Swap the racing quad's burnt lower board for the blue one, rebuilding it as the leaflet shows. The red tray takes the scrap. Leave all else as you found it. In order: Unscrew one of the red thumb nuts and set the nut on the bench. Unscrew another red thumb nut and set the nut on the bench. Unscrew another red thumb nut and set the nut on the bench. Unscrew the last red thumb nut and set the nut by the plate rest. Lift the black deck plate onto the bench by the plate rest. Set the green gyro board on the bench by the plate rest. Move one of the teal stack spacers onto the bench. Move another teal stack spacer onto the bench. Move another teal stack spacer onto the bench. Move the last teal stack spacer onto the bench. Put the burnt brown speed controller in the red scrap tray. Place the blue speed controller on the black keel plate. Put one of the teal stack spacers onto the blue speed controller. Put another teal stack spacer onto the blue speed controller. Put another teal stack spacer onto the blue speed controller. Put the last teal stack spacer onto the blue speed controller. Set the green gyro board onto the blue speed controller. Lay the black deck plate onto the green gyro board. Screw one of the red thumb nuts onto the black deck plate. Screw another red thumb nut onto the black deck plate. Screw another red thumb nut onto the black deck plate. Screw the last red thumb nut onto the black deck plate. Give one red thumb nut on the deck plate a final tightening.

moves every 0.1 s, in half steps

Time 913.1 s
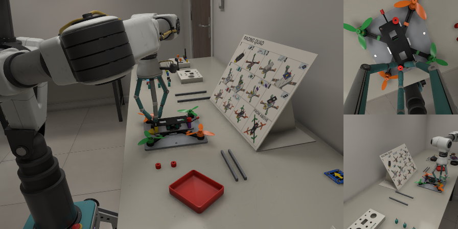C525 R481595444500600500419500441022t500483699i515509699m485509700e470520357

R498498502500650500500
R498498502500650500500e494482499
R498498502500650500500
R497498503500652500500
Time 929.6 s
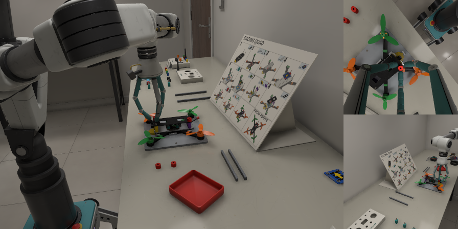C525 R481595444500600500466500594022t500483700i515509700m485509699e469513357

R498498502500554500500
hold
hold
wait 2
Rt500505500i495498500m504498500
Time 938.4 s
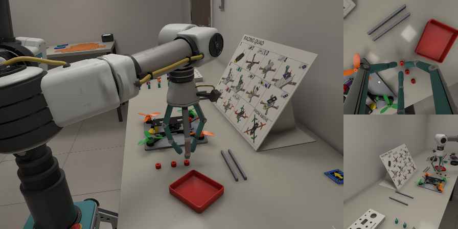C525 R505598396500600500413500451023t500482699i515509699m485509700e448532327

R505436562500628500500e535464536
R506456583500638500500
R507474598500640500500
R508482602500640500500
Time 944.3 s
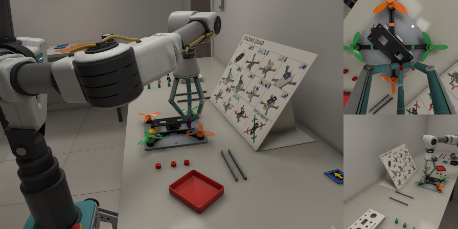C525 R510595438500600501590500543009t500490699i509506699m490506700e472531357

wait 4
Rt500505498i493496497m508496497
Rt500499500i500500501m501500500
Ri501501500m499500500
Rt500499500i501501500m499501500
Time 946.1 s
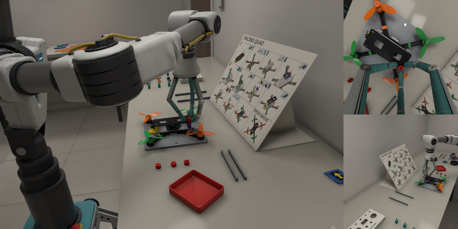C525 R510595438500600501600500508022t500483699i515509699m485509699e472531358

R498498502502648500500
R498498502500650500500e498492498
R498496502500650500500
R498496502500652500500
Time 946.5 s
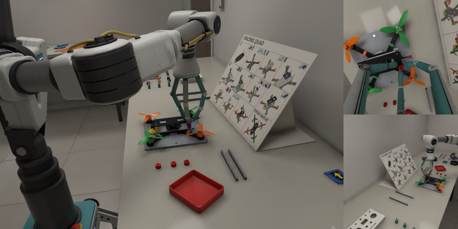C525 R510595438500600500570500428022t500483699i515509699m485509699e472529357

R498498502502652500500
R498498502502652500500e498496498
R498498502502650500500
R498496502500650500500
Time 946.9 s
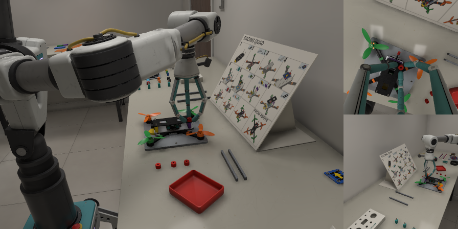C525 R510595438500600501488501401022t500483699i515509699m485509699e472528357

R498496502500650500500e498492500
R498498502502652500500
R498498502502652500500
R498498502502652500500e498490500
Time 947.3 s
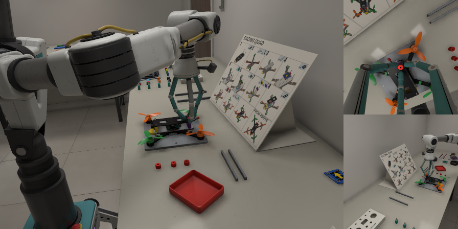C525 R510595438501600501415501447022t500483699i515509699m485509699e472527357

R498498502502652500500
R497498503500652500500
R498498502500650502500
R500498502502650502500
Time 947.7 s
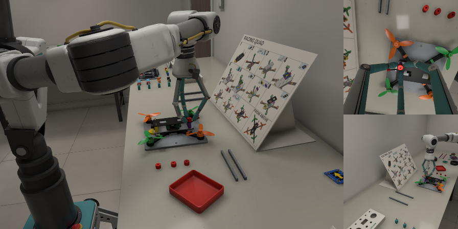C525 R510595438500600500405500532022t500483699i515509699m485509699e472525357

R500498502502650500500e498490500
R498498502502652500500
R498496502500652500500
R498496502500652502500
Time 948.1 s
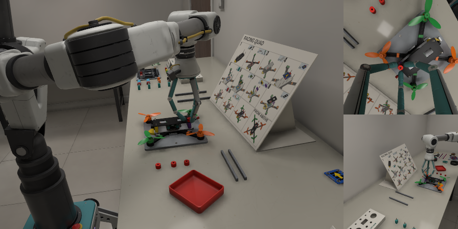C525 R510595438501600501466500594022t500483699i515509699m485509699e471523357

R498498502500624502500
R498498502500578500500
hold
hold
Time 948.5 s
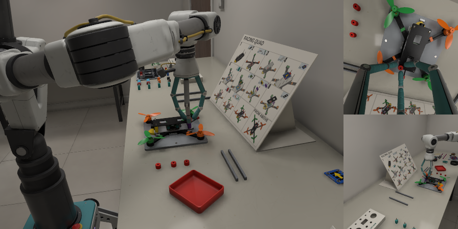C525 R510595438500600500510500599022t500483699i515509699m485509699e471522358

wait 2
Rt500501500i498498500m502499500
Rt500504500i496497500m504498500
hold
Rt500504500i496498500m504497500
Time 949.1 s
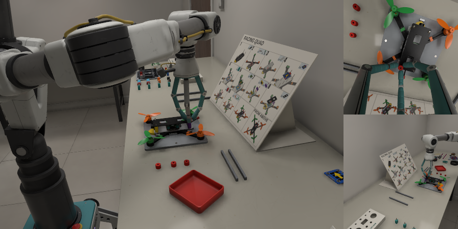C525 R510595438500600500510500599014t500486699i511506699m488507699e471522358

Rt500504500i496498500m504497500
Rt500499500i496498500m499500500
Rt500502499i495497498m504497498
Rt500507498i491495496m510494496
R498498502500492500500t500506498i492496496m508495497
R498498502500450500500
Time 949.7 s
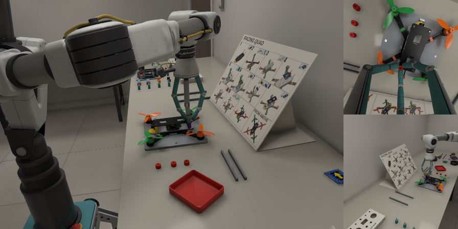C525 R510595438500600500509500600010t500488699i509505699m490506699e471522358

R498498502500402500500m507496497e500506498
R498498502500368500500i493495497m508497497
R498496502498354500500m509498497
R498496502498350498500t500506498i492494497m510498497
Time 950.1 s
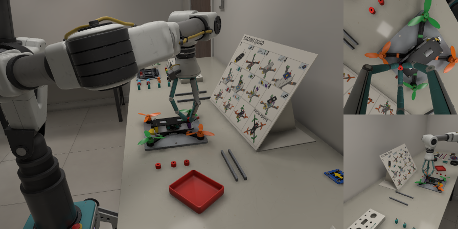C525 R510595438500600501447499585010t500488699i509506699m489505699e471524357

R498498502498348498500t500507498i491493496m511497496
R498496502500348498500i490493496m512496496e500510498
R498498502498350500500
R498496502498350500500
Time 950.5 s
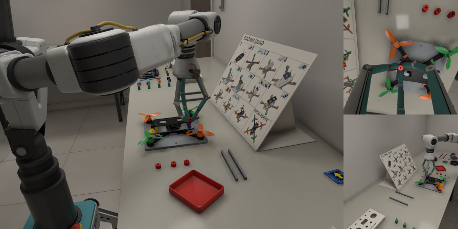C525 R510595438500600501401500512010t500488699i509505699m490506699e472525357

R497498503498350500500m511495496
R498498502498348498500
R498498502500348498500e500510498
R498496502500348498500
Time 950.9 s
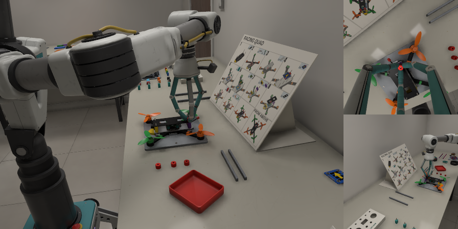C525 R510595438501600500428501430010t500488699i510505699m490506699e472527357

R498496502498348500500
R498498502498348500500
R498498502498350500500
R498496502498350500500e500508498
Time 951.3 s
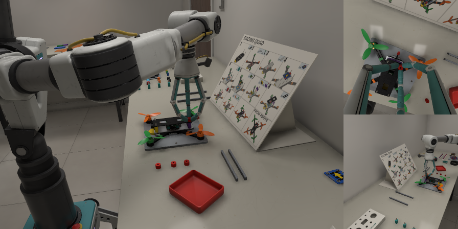C525 R510595438500600500509500400010t500488699i510505699m490505699e472529357

R498496502500350498500
R497496503500348498500
R498498502500348500500
R498498502498348500500m511497496e502506502
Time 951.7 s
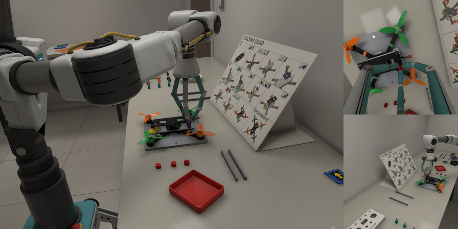C525 R510595438500600501583500444010t500488699i510505699m490506699e472530357

R498498502498348500500
R498496502498348498500
R498496502498358498500
R498496502498398500500
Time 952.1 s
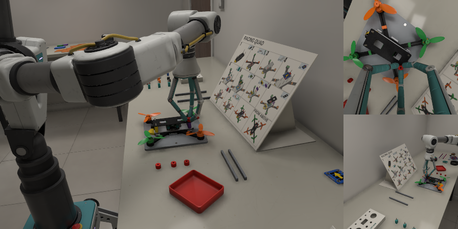C525 R510595438500600501596499529010t500488699i510505699m491506699e472531357

hold
hold
R498498502500496500500
Ri489495496m510494496
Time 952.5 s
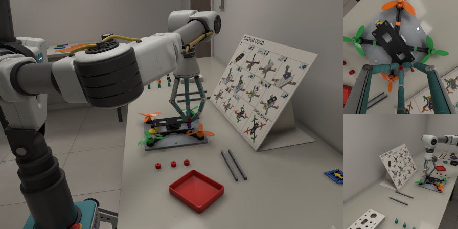C525 R510595438500600500586500550010t500488699i510505699m491507699e473531358

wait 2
Rt500504499i494498498m505497498
Rt500501500i500499500m500501500
Rt500499500i501500500m499501500
Rt500498500i501501500m499501500
Rt500498500i502501500m499501500
Rt500497500i502501500m498501500
Rt500499500i503502500m498501500
Rt500499500m498500500
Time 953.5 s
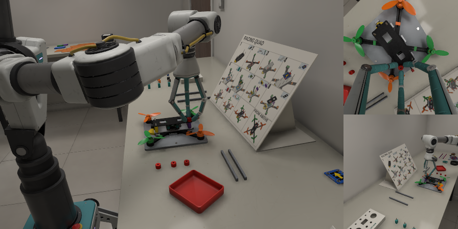C525 R510595438500600500586500550018t500485699i514507700m488509699e473532358

R498498502500526500500t500499500m498500500
R498498502500574500500e498494498
R498498502500618500500i500501500
R498496502502642500500t500499501
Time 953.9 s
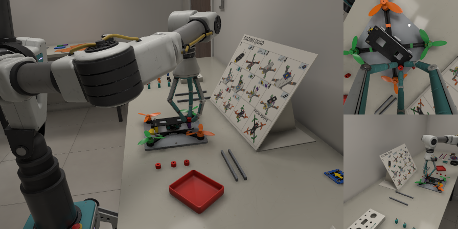C525 R510595438500600500598500519021t500484699i515508700m486509699e473531358

R498496502502648500500
R498496502502650500500
R498498502500650500500e500492502
R497498503500652500500
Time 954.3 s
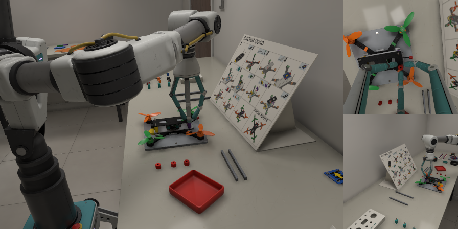C525 R510595438500600501577500437021t500483700i515509700m486509699e472530357

R497498503500652500500
R498498502502652500500
R498498502502650500500e497494495
R498498502502650500500
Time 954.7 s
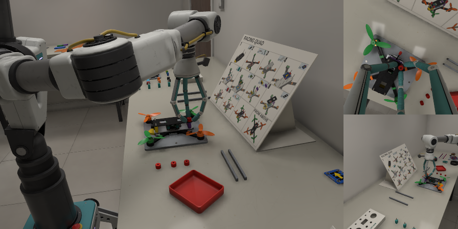C525 R510595438500600501499501400021t500483700i515509700m486509699e472529357

R498496502500650500500
R498496502500652500500
R498498502500652500500e498490500
R498498502502652500500
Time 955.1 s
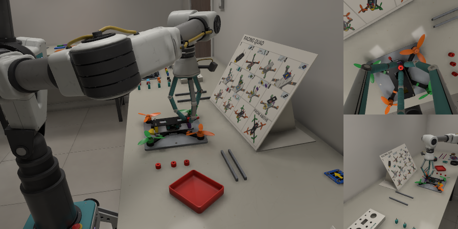C525 R510595438501600500422501438021t500483700i515509700m486509699e472527357

R498498502502650500500
R498498502502650500500
R498498502500652502500e498490500
R498496502500652502500
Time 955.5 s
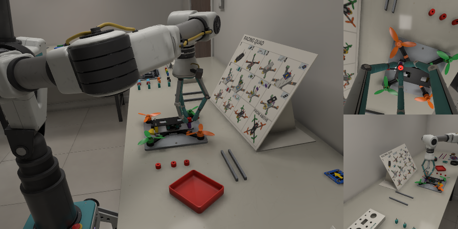C525 R510595438500600501402500521021t500483700i515509700m486509699e472525357

R498496502500652500500
R498498502502650500500
R498498502502650500500
R498498502502652500500e498488500
